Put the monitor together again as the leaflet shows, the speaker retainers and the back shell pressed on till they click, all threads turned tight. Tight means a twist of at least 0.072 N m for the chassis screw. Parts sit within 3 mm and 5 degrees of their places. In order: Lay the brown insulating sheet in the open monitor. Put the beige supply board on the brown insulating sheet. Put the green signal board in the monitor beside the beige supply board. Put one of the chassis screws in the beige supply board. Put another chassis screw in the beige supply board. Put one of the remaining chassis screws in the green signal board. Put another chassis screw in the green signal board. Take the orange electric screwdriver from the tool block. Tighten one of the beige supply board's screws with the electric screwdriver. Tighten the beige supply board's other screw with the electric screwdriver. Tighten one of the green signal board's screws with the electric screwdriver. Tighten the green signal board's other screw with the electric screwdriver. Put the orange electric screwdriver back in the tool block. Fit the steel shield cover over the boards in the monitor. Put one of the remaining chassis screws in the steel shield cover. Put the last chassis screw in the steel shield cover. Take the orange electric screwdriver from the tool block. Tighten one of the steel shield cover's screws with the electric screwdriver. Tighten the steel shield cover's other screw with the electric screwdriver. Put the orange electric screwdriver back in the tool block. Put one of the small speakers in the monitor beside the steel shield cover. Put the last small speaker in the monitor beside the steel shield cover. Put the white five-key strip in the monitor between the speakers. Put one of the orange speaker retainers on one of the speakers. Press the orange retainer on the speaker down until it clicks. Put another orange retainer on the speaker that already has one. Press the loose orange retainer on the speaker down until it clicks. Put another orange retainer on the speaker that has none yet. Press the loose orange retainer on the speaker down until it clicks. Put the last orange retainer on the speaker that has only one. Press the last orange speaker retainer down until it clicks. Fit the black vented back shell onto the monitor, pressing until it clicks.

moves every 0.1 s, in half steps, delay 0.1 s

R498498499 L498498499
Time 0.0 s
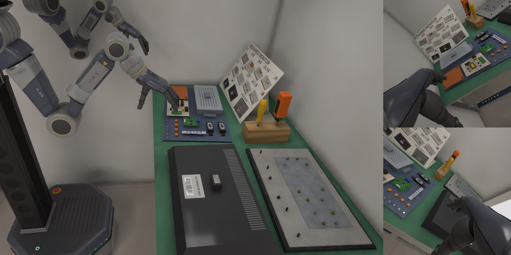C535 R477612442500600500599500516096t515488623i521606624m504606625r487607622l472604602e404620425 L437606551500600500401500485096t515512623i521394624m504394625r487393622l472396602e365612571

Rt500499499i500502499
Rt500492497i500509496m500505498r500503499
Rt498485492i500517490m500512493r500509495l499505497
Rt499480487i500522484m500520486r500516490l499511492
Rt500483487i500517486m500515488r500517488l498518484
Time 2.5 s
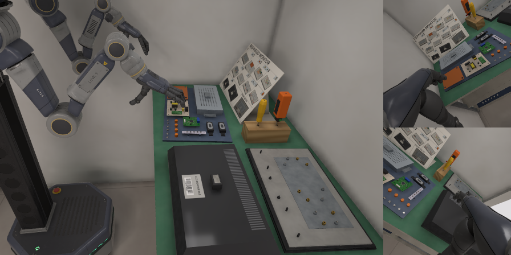C535 R477612442500600500599500516096t515464606i521630607m504630608r487631604l469625583e404620425 L437606551500600500401500485096t515512623i521394624m504394625r487393622l472396602e376622546

R513514511499518497500t500512510i500488510m500488510r500488510l503491510
R520520516499526497500i500488509m500488509r500487510l502492508
R525524519499532497500t500508505i500494504m500494504r500494504
R527526520499536497500t500505503i500496503m500495503r500495503l500495504
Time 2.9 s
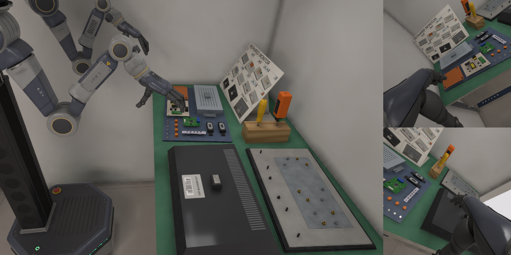C535 R480615445501600500600499502096t515474615i521618617m504619618r487619614l472616593e403620427 L437606551500600500401500485096t515512623i521394624m504394625r487393622l472396602e376622546

R527526520498536495500i500499500m500500501r500498501
R525526519498534495500i500494502m500497501l500498502
R525526519499534496500t500495496i500499500m500499500
R527526520499536496500t500499499
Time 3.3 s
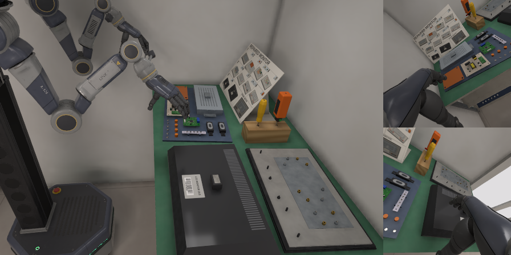C535 R486622449503600498597497475096t515479619i521613619m504616620r487615617l472612597e404620430 L437606551500600500401500485096t515512623i521394624m504394625r487393622l472396602e376622546

R527526520499536496500t500508503i500499501m500498501
R527526520499536496500t500521507i500492503m500495502
R527526520501534496500t500501500i500501500m500500501
R525524519501534496500t500502500i500498500m500499500
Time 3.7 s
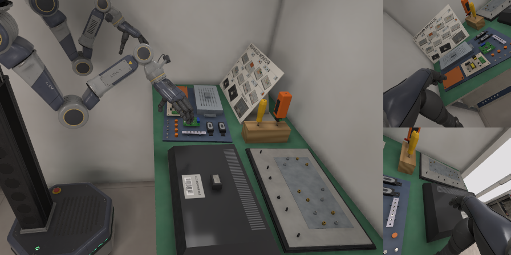C535 R493628453504600496586494450096t515486621i521611621m504612621r487615617l472612597e408617435 L437606551500600500401500485096t515512623i521394624m504394625r487393622l472396602e376622546

R525524519499536496500t500489496i500505498m500503499
R525526519499536496500t500494498
R526524518501532496500
R522522516501530496500
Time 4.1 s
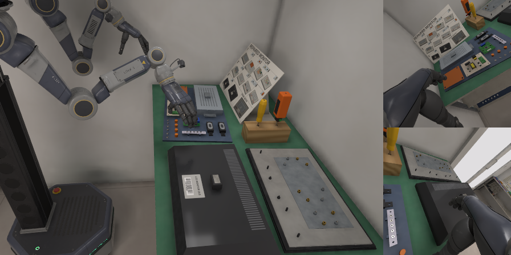C535 R499633458506600495570492429096t515482619i521612620m504613621r487615617l472612597e414612441 L437606551500600500401500484096t515512623i521394624m504394625r487393622l472396602e376622546

R515516512501522496500
R508510507501514496500
R504502501
R500498500500502500500
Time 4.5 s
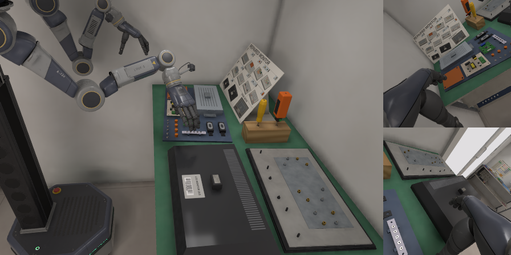C535 R503637461507600494556491418096t515480618i521613620m504614621r487615617l472612597e418607445 L437606551500600500401500485096t515512623i521394624m504394625r487393622l472396602e376622546

hold
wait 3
R497500497
hold
R497498497
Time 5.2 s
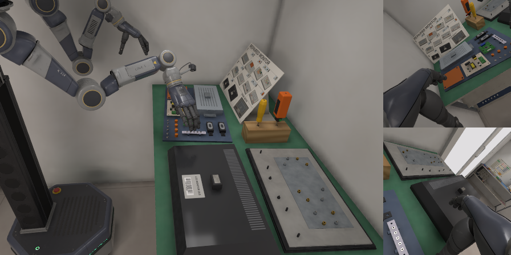C535 R503638461507600494556491417096t515480618i521613620m504614621r487615617l472612597e418607446 L437606551500600500401500485096t515512623i521394624m504394625r487393622l472396602e376622546

hold
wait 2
B501498505
B502495513
B504491523
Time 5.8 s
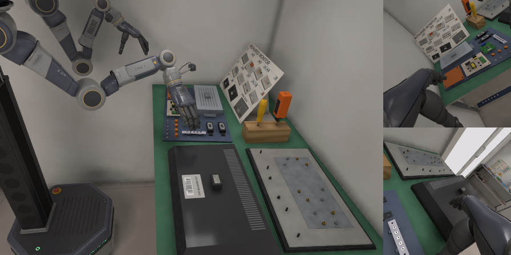C535 R503637462507600494557491418096t515480618i521613620m504614621r487615617l472612597e418607446 L437606552500600500401500483096t515512623i521394624m504394625r487393622l472396602e376622546

B506487532
B508483541
B510480549
B511477557
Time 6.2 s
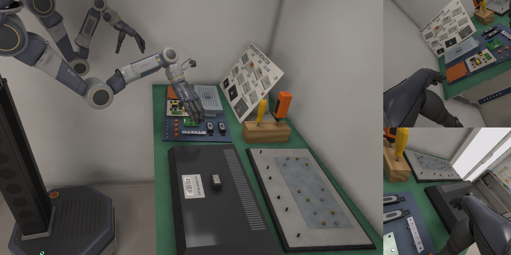C535 R507637473508600495565491425096t515480618i521613620m504614621r487615617l472612597e424607448 L432606555500600500404500473096t515512623i521394624m504394625r487393622l472396602e372622543

B512475563
B513473568
B515471573
B516469577
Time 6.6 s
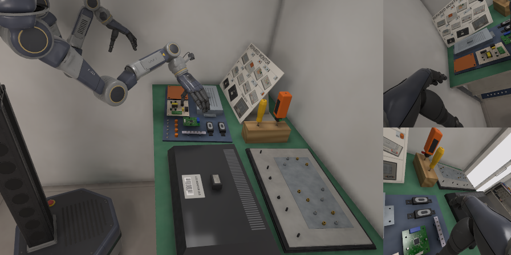C535 R511637495509600497578491439096t515480618i521613620m504614621r487615617l472612597e434607454 L421606561500600500411500455096t515512623i521394624m504394625r487393622l472396602e366622538

B516468580
B516468581
B517468581
B517469580
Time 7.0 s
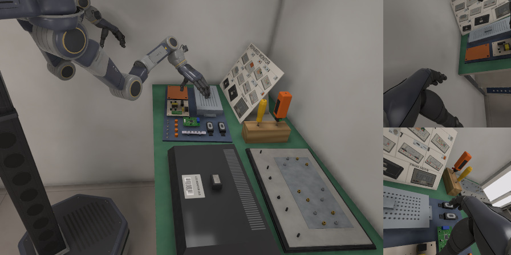C535 R511637523509600499591491459096t515480618i521613620m504614621r487615617l472612597e446607464 L407606565500600500424500435096t515512623i521394624m504394625r487393622l472396602e359622529

B516470578
B515471574
B514472570
B512474565
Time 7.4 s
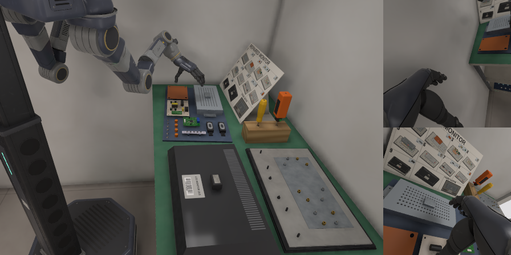C535 R504637549509600501598491482096t515480618i521613620m504614621r487615617l472612597e454607477 L394606566500600500441500419096t515512623i521394624m504394625r487393622l472396602e355622520

B511477558
B510480551
B508482543
B506486535
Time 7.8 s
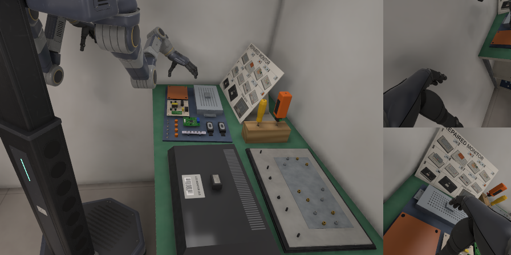C535 R495637566509600503600491498096t515480618i521613620m504614621r487615617l472612597e458607487 L383606564500600500456500410096t515512623i521394624m504394625r487393622l472396602e353622512

B505490526
B503493517
hold
hold
